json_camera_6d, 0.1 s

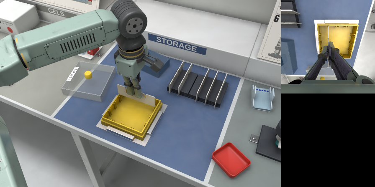R -16 -9 800, 5 66 75, -45 68 -57, 1. Base. Camera 676, -4 -66 -75
{"arm": {"position": [-0.016, -0.009, 0.800], "rotation": [0.892, 0.308, -0.331, -0.449, 0.684, -0.574], "gripper": 0.001}, "base": [0.000, 0.000, 0.000]}

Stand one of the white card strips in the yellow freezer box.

{"arm": {"position": [-0.015, -0.008, 0.802], "rotation": [0.892, 0.310, -0.328, -0.450, 0.679, -0.580], "gripper": 0.000}, "base": [0.000, 0.000, 0.000]}
